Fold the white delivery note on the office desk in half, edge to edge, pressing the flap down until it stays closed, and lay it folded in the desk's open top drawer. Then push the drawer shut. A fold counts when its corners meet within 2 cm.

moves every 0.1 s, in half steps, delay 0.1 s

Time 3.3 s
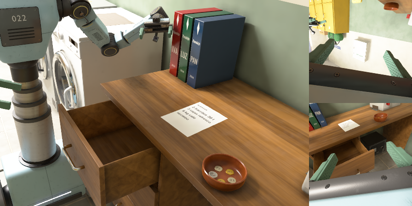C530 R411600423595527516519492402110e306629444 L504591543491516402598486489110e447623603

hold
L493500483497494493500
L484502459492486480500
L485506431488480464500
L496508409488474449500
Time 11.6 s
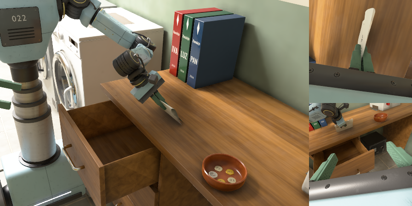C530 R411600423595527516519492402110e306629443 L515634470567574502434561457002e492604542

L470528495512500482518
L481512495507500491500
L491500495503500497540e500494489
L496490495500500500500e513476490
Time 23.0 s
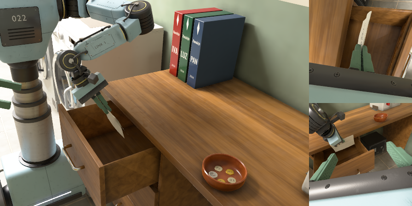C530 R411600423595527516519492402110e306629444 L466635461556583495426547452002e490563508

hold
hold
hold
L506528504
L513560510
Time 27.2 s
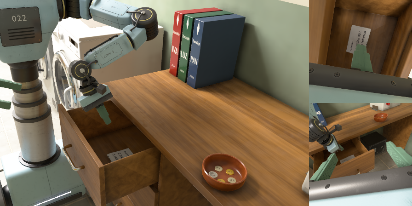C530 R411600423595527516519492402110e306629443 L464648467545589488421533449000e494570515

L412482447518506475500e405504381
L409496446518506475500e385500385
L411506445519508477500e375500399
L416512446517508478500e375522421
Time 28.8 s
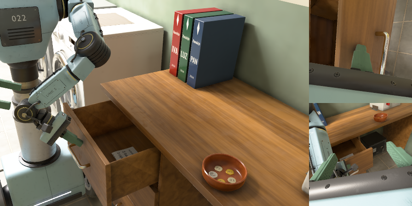C530 R411600423595527516519492402110e306629444 L445666456577563502439575475000e457585483

L587500560e572476534
L589500559
L586498558
L586498558
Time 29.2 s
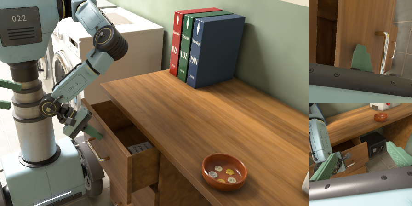C530 R411600423595527516519492402110e306629444 L460666467577563502439575475000e469581489

L577498553
L564500545e555500556
L548500533e544510551
L536500526e531508539
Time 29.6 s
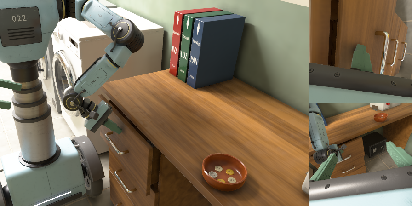C530 R411600423595527516519492402110e306629443 L476666477577564502439575475000e482578500

L528500521e524506533
L524500516e522510534
L515500509e513510523
hold
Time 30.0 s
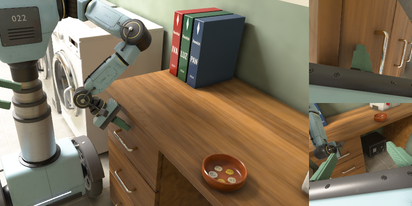C530 R411600423595527516519492402110e306629443 L483666482577563503439575475000e488580508

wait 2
L506500504
L509500505
L509500507
hold
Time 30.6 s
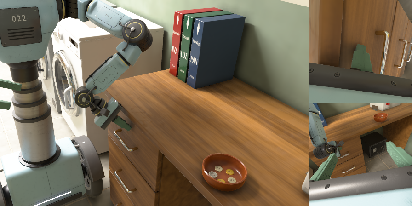C530 R411600423595527516519492402110e306629443 L483666482577564502439575475000e489580509

L509500507501498497500
hold
L506498504
L489494494
L468488479501498497539
L442478463494494507500
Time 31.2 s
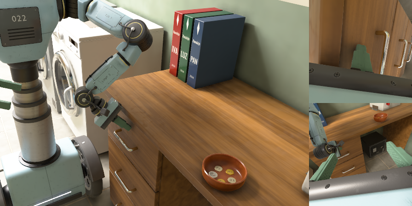C530 R411600423595527516519492402110e306629443 L482665481577563503439575474000e487581507

L430468455486490514540
L427462454484488519540e484488476
L433464456482486520540e487484479
L447472465485488517540e492486486
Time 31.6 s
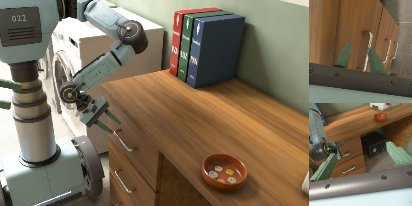C530 R411600423595527516519492402110e306629443 L469659473571570502435567465045e485580503

L465480477490492513540
L482490488494496507537
hold
hold
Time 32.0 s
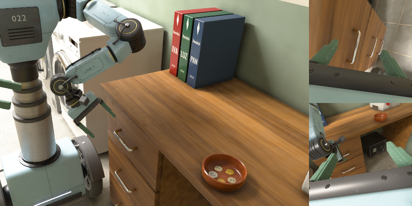C530 R411600423595527516519492402110e306629443 L460655467564577501431557455102e483578501

hold
hold
hold
hold
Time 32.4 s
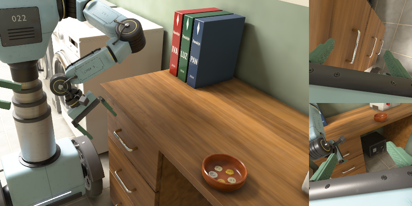C530 R411600423595527516519492402110e306629444 L460655467564577500431557455110e483578501

hold
hold
hold
hold
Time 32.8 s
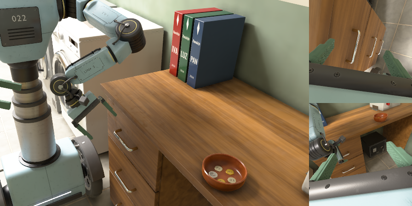C530 R411600423595527516519492402110e306629443 L460655467564577500431557455110e483578501

done
